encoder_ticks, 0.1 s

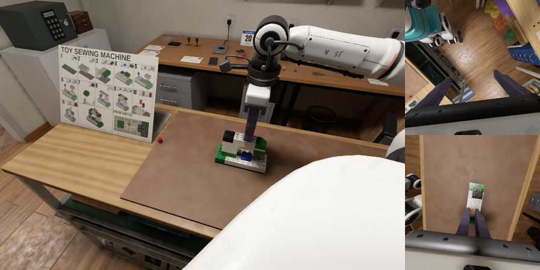R joints 79 91 -71 120 -86 96 -1, 334 -425 1000, 0 0 -100, 49 -87 0, 14. L joints 2 132 25 95 137 -106 21, 332 376 1275, 0 0 -100, 0 100 0, 128. Torso joints 397. Base. Head -43 43. Camera 131 -56 1372, 54 -50 -68, -68 -73 0
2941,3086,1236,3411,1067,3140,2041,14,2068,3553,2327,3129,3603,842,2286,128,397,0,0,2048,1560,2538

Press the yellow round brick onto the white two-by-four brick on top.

2940,3080,1236,3410,1065,3141,2046,0,2067,3554,2328,3128,3603,842,2286,128,397,0,0,2048,1561,2538
